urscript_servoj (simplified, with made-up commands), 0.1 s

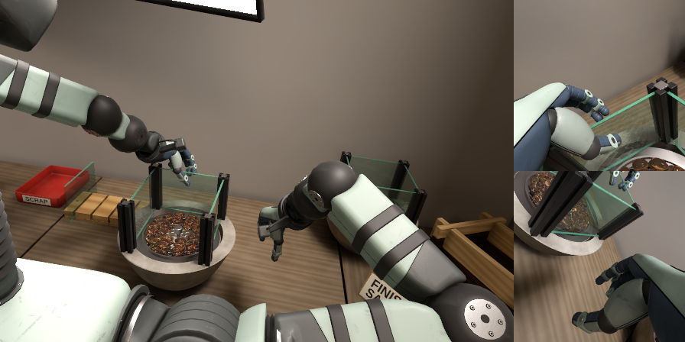R joints 160 80 50 132 70 -12 -63, 394 -282 1019, 0 -1 -100, 87 49 0, 30, tips 13 10 105, 12 69 105, 5 36 62, -8 34 55. L joints 146 1 47 102 26 2 26, 537 -79 1066, 12 -45 -88, -99 -4 -11, 26, tips 12 -20 104, 20 -58 105, 6 -59 105, -9 -33 54. Torso joints 686. Base. Camera -181 -263 1490, 88 4 -47, 10 -99 11
right: servoj([2.7870, 1.3959, 0.8732, 2.3114, 1.2154, -0.2114, -1.0949])
right: rq_move(159)
right: set_thumb([0.013, 0.010, 0.105])
right: set_index([0.012, 0.069, 0.105])
right: set_middle([0.005, 0.036, 0.062])
right: set_ring([-0.008, 0.034, 0.055])
left: servoj([2.5493, 0.0161, 0.8145, 1.7794, 0.4599, 0.0390, 0.4589])
left: rq_move(172)
left: set_thumb([0.012, -0.020, 0.104])
left: set_index([0.020, -0.058, 0.105])
left: set_middle([0.006, -0.059, 0.105])
left: set_ring([-0.009, -0.033, 0.054])
set_torso([0.686])
set_base([0.000, 0.000, 0.0000])

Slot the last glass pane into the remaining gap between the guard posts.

right: servoj([2.7879, 1.3967, 0.8736, 2.3124, 1.2162, -0.2116, -1.0944])
right: rq_move(157)
right: set_middle([0.005, 0.036, 0.061])
left: servoj([2.5698, 0.0227, 0.8216, 1.7695, 0.4652, 0.0082, 0.4566])
left: rq_move(171)
left: set_thumb([0.013, -0.020, 0.104])
left: set_ring([-0.008, -0.034, 0.056])
set_base([0.000, 0.000, -0.0002])
